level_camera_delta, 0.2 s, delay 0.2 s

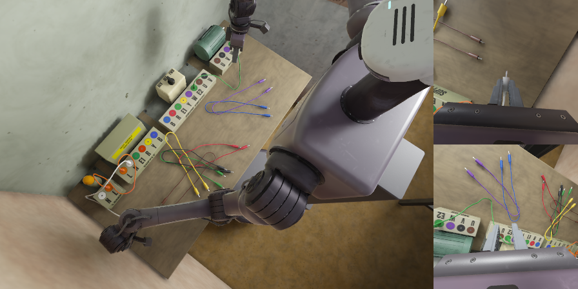R 111 847 576, -1 97 -25, -17 -25 -95, 24. L -253 1020 -60, 10 99 13, -35 16 -92, 11. Base. Camera 1939, 4 97 25, 100 -5 0

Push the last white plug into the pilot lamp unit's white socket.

R500500501500500500500 L473500513522526543489 B500500500
